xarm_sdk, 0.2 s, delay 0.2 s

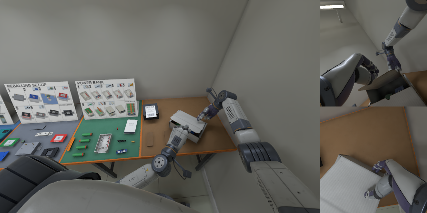R 637 -89 99, -57 51 -64, 69 -13 -71, 74, tips 15 2 125, 24 91 126, 6 92 125, -10 40 66, -22 39 60. L 456 -19 192, 82 -25 -51, -49 15 -86, 0, tips 15 -43 123, 24 -51 126, 6 -50 125, -10 -41 60, -21 -40 55. Base. Camera 125 26 692, 66 22 -72, 31 -95 0
right.set_servo_cartesian([636.7, -88.6, 99.4, -132.0, -16.1, 61.9])
right.set_gripper_position(655)
right.move_thumb(14.8, 2.4, 124.6)
right.move_index(24.0, 91.2, 125.8)
right.move_middle(6.4, 91.7, 125.2)
right.move_ring(-10.0, 40.1, 65.8)
right.move_little(-21.7, 39.3, 60.0)
left.set_servo_cartesian([456.1, -19.2, 191.9, -120.7, 0.1, -107.0])
left.set_gripper_position(0)
left.move_thumb(15.4, -42.6, 122.7)
left.move_index(23.8, -50.6, 125.6)
left.move_middle(5.8, -49.9, 124.7)
left.move_ring(-9.5, -41.1, 60.0)
left.move_little(-21.4, -40.0, 54.8)
base.move(0.0, 0.0, 0.0)

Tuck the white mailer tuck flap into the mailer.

right.set_servo_cartesian([637.5, -88.8, 98.5, -131.9, -16.1, 61.8])
right.set_gripper_position(657)
right.move_thumb(14.7, 2.4, 124.6)
right.move_index(24.1, 91.1, 125.8)
right.move_middle(6.4, 91.6, 125.2)
right.move_ring(-10.0, 40.1, 65.7)
right.move_little(-21.5, 39.3, 60.1)
left.set_servo_cartesian([472.7, -24.2, 174.5, -118.3, 0.0, -107.0])
left.move_thumb(15.4, -43.5, 122.4)
left.move_index(23.7, -49.4, 125.6)
left.move_middle(5.8, -49.5, 124.5)
left.move_ring(-9.6, -41.5, 59.7)
left.move_little(-20.6, -39.9, 54.2)
base.move(0.0, -0.1, 0.0)
